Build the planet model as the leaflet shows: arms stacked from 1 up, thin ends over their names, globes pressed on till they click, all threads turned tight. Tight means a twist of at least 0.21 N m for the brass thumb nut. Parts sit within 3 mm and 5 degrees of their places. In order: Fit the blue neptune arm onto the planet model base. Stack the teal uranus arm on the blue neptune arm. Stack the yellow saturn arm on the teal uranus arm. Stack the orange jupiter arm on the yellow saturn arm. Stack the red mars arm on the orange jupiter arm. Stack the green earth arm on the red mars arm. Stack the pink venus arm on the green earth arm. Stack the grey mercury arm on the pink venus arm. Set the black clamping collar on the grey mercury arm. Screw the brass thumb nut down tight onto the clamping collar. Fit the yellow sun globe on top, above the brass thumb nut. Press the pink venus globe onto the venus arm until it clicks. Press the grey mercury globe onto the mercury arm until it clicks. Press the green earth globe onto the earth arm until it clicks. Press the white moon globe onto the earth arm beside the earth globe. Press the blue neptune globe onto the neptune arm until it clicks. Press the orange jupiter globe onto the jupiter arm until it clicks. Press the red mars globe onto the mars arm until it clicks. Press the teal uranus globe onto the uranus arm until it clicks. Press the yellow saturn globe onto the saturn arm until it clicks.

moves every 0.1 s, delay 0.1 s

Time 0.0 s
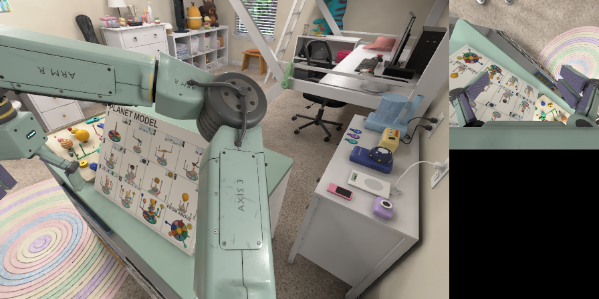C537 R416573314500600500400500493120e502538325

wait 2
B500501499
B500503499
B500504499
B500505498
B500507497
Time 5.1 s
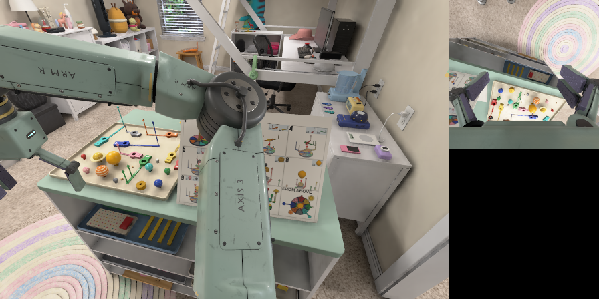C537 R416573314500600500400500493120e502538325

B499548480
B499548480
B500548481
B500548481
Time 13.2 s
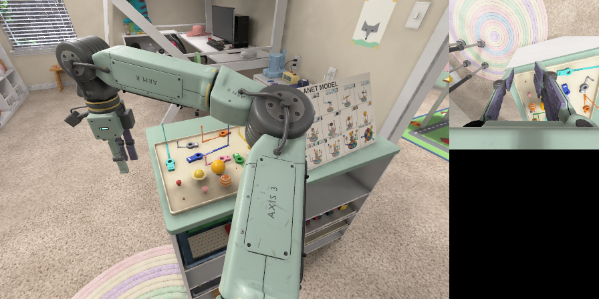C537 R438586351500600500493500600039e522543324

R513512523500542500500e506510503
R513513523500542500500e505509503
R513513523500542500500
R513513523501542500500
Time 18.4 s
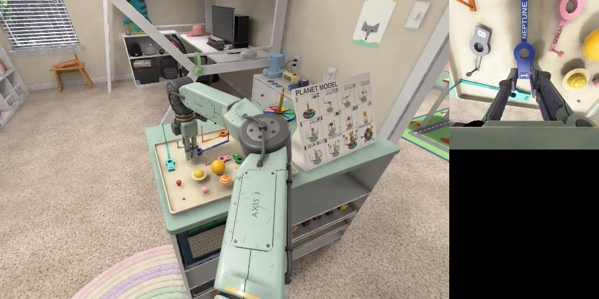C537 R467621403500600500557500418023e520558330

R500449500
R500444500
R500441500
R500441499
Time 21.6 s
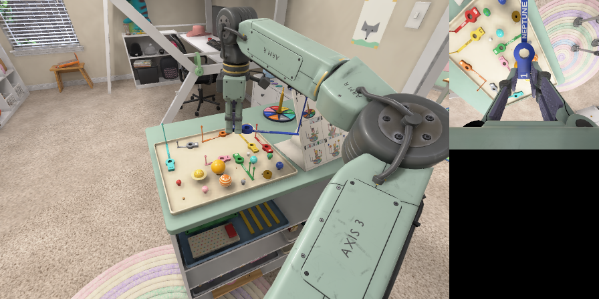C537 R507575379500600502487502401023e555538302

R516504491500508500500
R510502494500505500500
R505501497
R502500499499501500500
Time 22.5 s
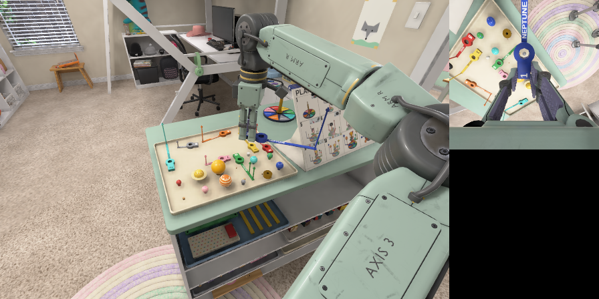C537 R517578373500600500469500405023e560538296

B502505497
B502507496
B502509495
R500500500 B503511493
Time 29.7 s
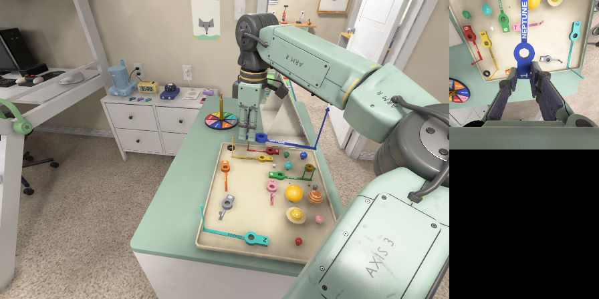C537 R517578373500600500470500405023e560538296

hold
hold
B500501499
B500503498
B500505496
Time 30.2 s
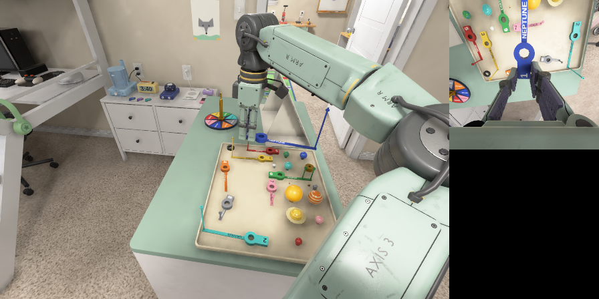C537 R517578373500600500470500405023e560538296

B500508494
B501510492
B501512491
B500515489
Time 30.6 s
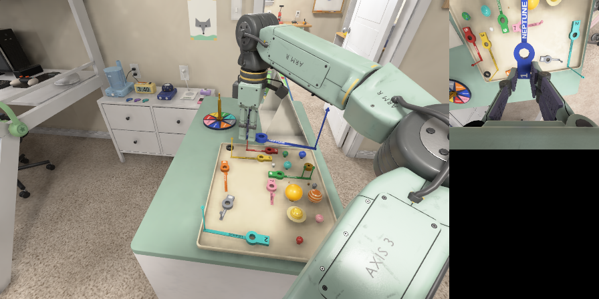C537 R517578373500600500470500405023e561538296

B500518487
B501519486
B501521484
B501523482
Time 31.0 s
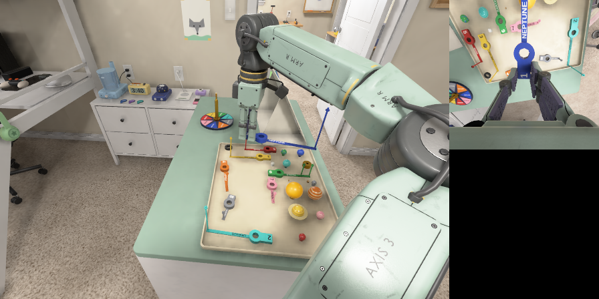C537 R517578373500600500470500405023e561538296

B501525480
B501528479
B501530478
B502531477
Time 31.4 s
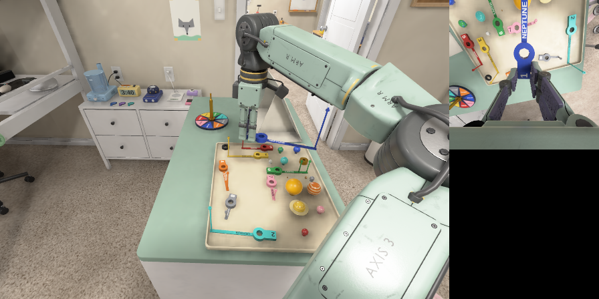C537 R517578373500600500469500405023e561538297

B502532475
B502534473
B502536472
B502538472
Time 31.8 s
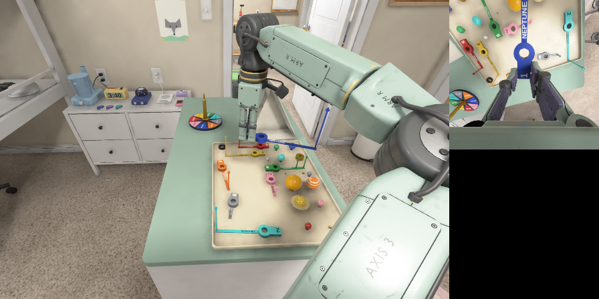C537 R517578373500600500469500405023e560538296

B502540471
B502541469
B502541469
B502542468
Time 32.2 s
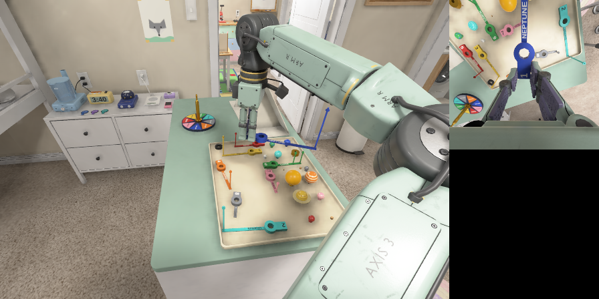C537 R517578373500600500470500405023e561538297

B502543467
B502544467
B503545466
B503545466
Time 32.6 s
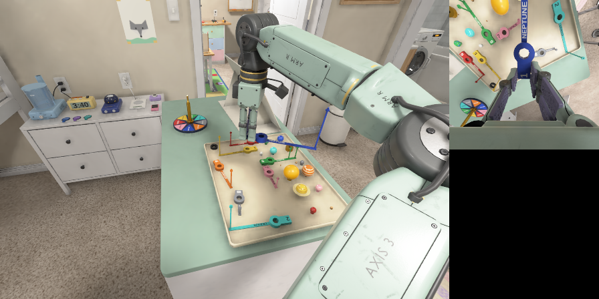C537 R517578373500600500469500405023e561538297

B503546464
B502546465
B502546465
B503545465
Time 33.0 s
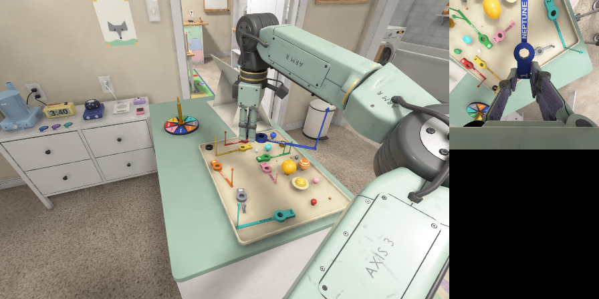C537 R517578373500600500470500405023e560538296

B503547464
B502546466
B502547465
B503546465
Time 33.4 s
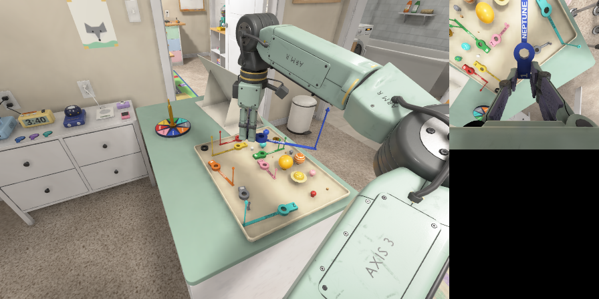C537 R517578373500600500469500405023e562538297

B503545465
B503543467
B502544467
B502543468
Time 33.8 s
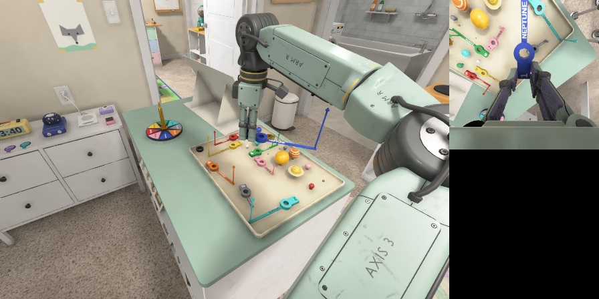C537 R517578373500600500469500405023e561538297

B502542468
B502539469
B502539470
B502538472
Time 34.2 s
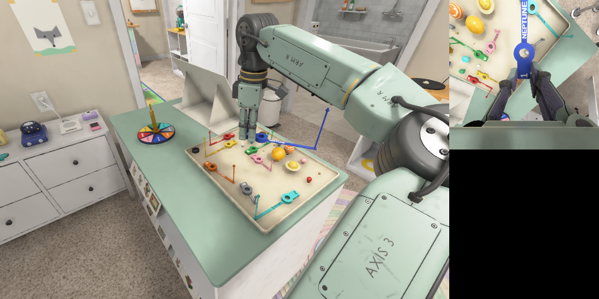C537 R517578373500600500469500405023e560538296

B502537473
B502535473
B502533475
B501531476
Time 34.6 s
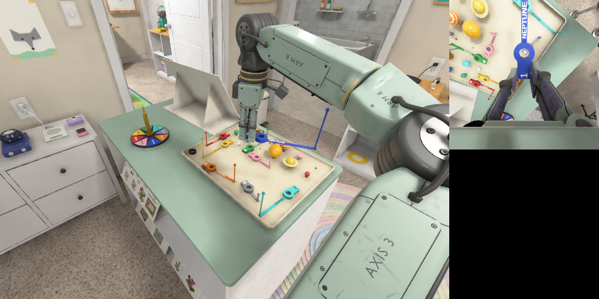C537 R517578373500600500470500405023e561538297

B501530477
B501528479
B501525481
B501523482
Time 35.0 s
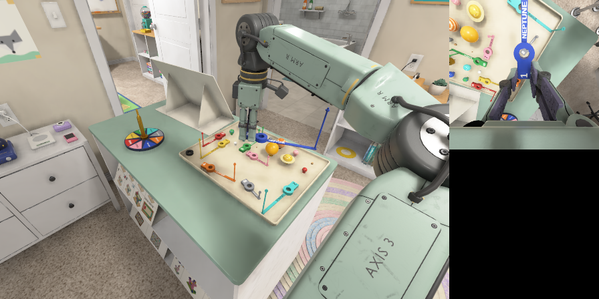C537 R517578373500600500470500405023e561538297

B501522483
B501520485
B501517487
B500515489
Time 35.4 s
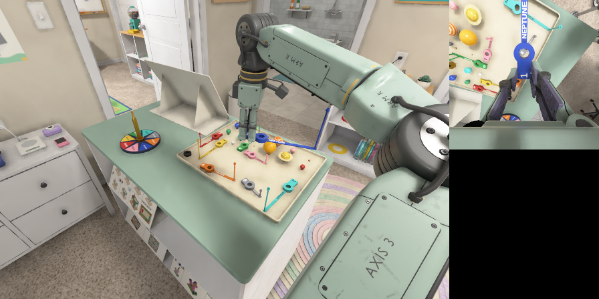C537 R517578373500600500470500405023e561538296

B500512491
B500510492
B501508493
B500506496
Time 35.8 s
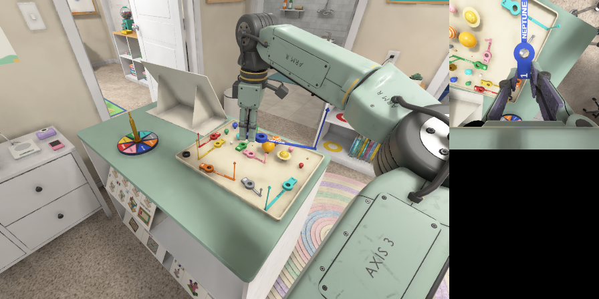C537 R517578373500600500470500405023e561538296

B500504498
hold
hold
hold
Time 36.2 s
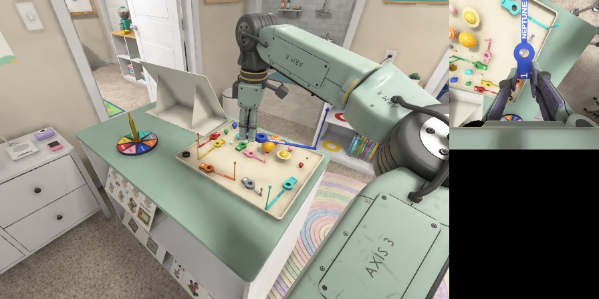C537 R517578373500600500470500405023e560538296

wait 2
B501501499
B503505497
B505509494
B507513492
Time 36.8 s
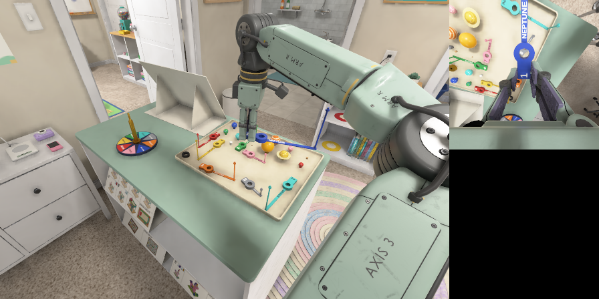C537 R517578373500600500469500405023e560538296

B509516489
B511520487
B513523485
B515526482
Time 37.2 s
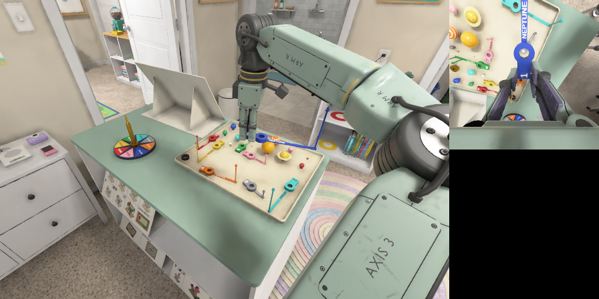C537 R517578373500600500469500405023e560538296

B517529480
B519532478
B521534477
B522537475
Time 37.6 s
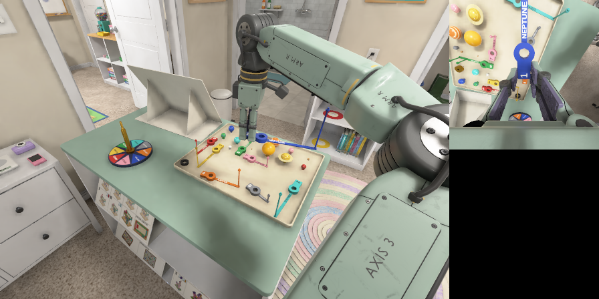C537 R517578373500600500470500405023e560538296

B523539474
B524541472
B525542471
B525542471
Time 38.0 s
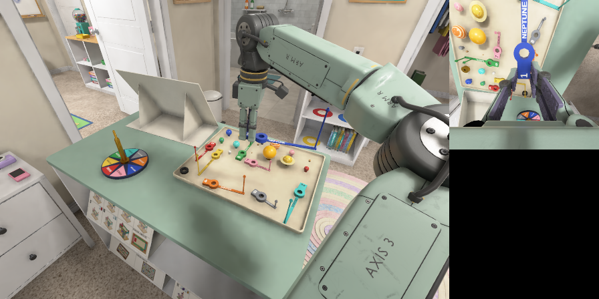C537 R517578373500600500469500405023e560538296

B526543471
B527544470
B526544470
B526543471
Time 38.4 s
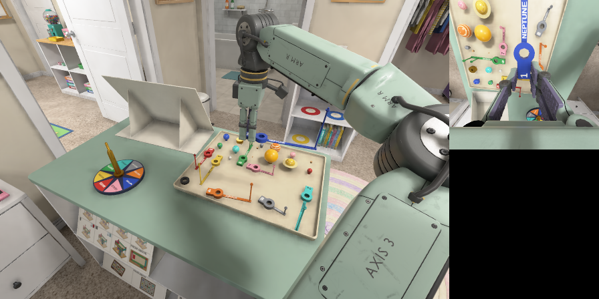C537 R517578373500600500469500405023e559538297

B526543471
B525542472
B524542472
B523539473
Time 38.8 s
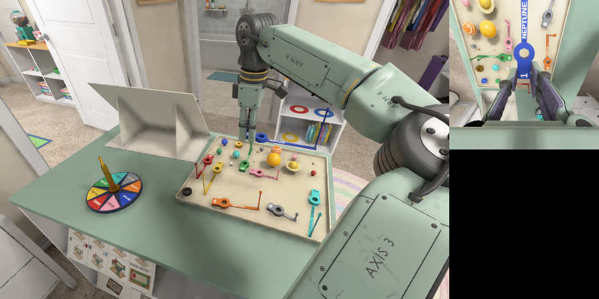C537 R517578373500600500470500405023e559538296

B522537475
B521535476
B519532478
B517529480
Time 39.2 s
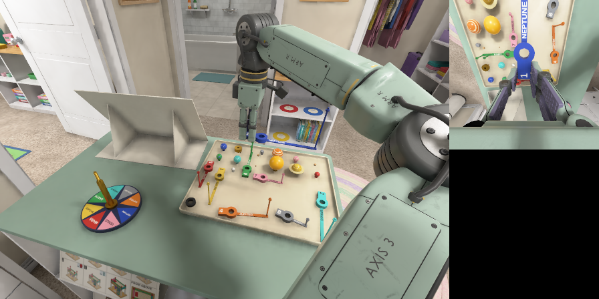C537 R517578373500600500469500405023e559538296

B515526482
B514524484
B512521487
B510517489
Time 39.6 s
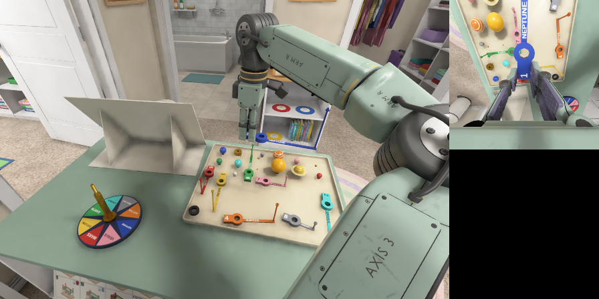C537 R517578373500600500470500405023e560538296

B507513491
B505509493
B503505496
hold
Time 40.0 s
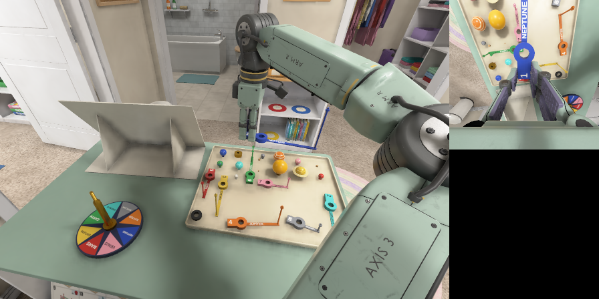C537 R517578373500600500470500405023e560538296

hold
hold
hold
R500495500
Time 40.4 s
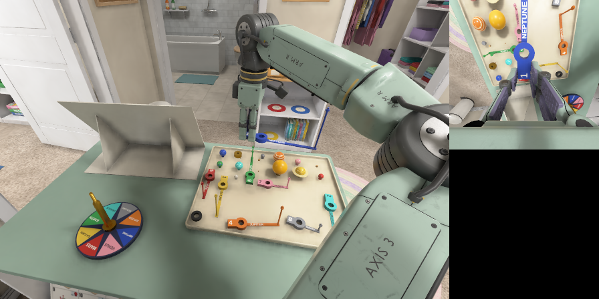C537 R517578373500600500469500405023e560538296

R500489499
R498486495
R496486489500499500500
R492489481500492500500
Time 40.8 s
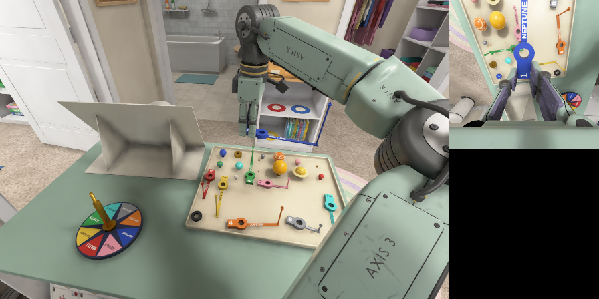C537 R517574371500600500470500405023e560536295

R489493474500483500500
R487497470500473500500
R485498467499465500500
R483500468499460500500
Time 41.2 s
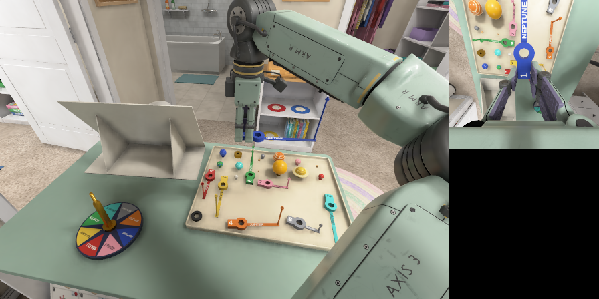C537 R512571362500600501493501400023e563535290

R483501469499457500500e510516501
R483501471499456500500e508519506
R483502474499456500500
R482502476499456500500
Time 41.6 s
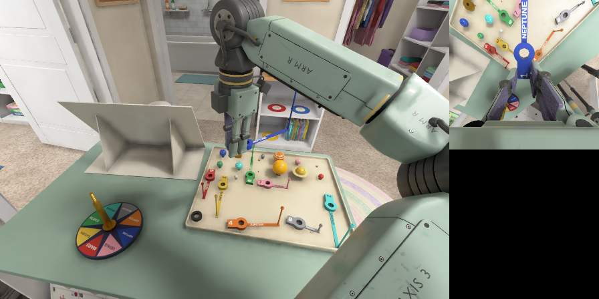C537 R504571347500600501559501420023e567541290

R482502478499457500500e500504503
R483502479499456500500e499501502
R482502480500455500500e498497500
R482503482500456500500e497502506
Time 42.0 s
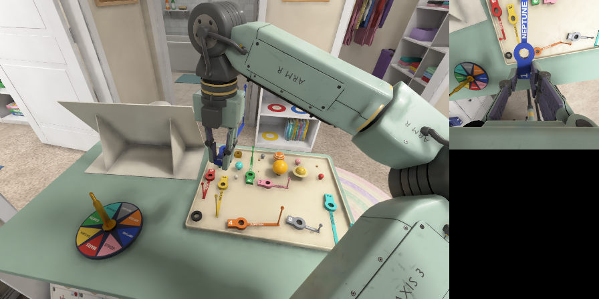C537 R497572337500600500596500473023e568545292

R481503483500456500500e496501507
R481503484499457500500e495502509
R481503485499457500500e493505513
R480503486500456500500e493502511
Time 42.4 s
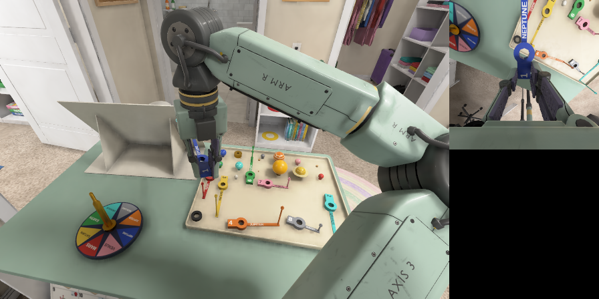C537 R489573330500600500593500537023e566545295

R480503488500456501500e491501512
R479503489500457501500e490498510
R478503489500456500500e487502516
R478503490500456500500e486500515
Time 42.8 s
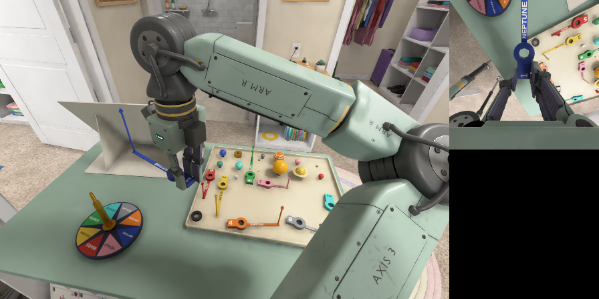C537 R480575325500600500551500586023e562545300

R478503492500456501500e485503517
R478503494500457500500e484503518
R477503495500456500500e482500516
R476503496500455500500e480504519
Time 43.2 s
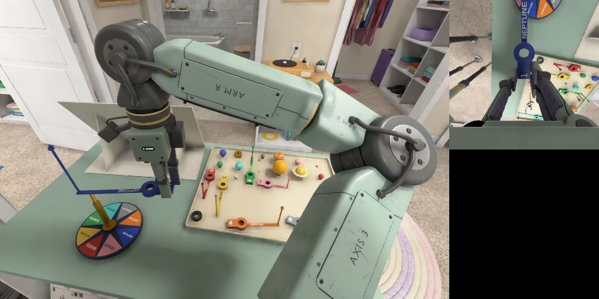C537 R471576321500600500496500600023e555546307

R475503496499456501500e480500516
R475504498499457501500e479503517
R475503499500456501500e476507519
R475503501501456501500e477502515
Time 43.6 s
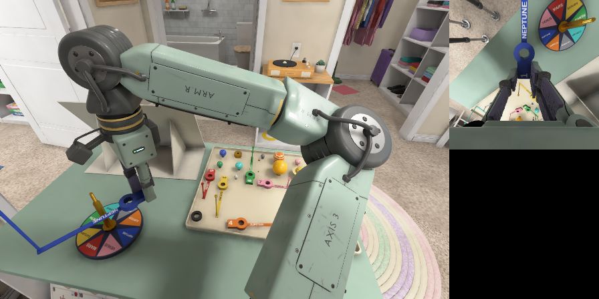C537 R459578320500600499430500571023e546546315

R474503502501455500500e474503516
R474503503500456500500e475499512
R473504504500456500500e474501512
R472504505500456501500e473502512
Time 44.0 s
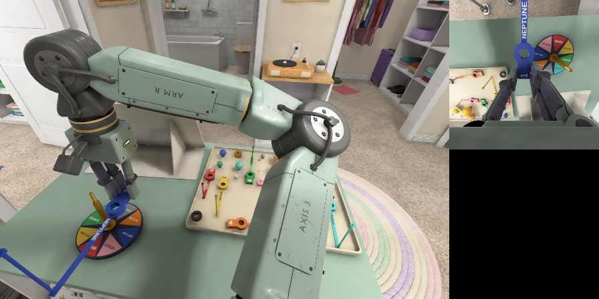C537 R448579321500600499401501513023e535547321

R471504506500456501500e473500510
R470504509500456501500e471503511
R469504510501457500500e471499508
R468505511501458500500e469501508
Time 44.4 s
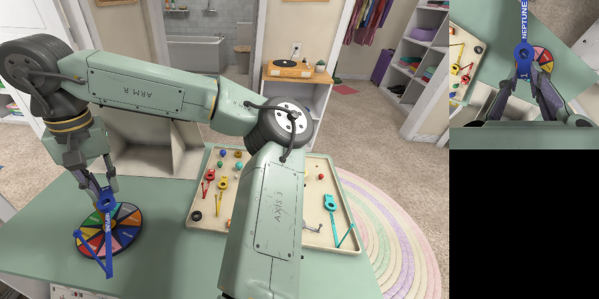C537 R435581324500600499414500449023e523548326

R468505512501461501500e468507509
R469506513500466501500
R473506513500474500500
R475506513500484500500
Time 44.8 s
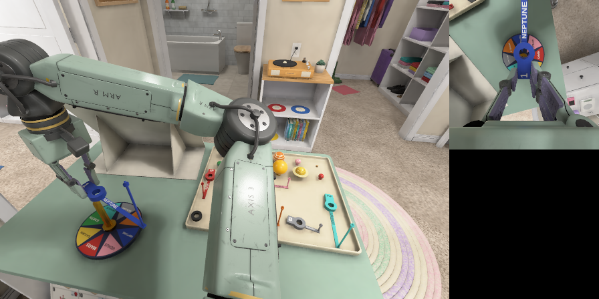C537 R422584329500600499452500412023e509551330

R476507512
R483507509501499501500
R491506505
R496503503
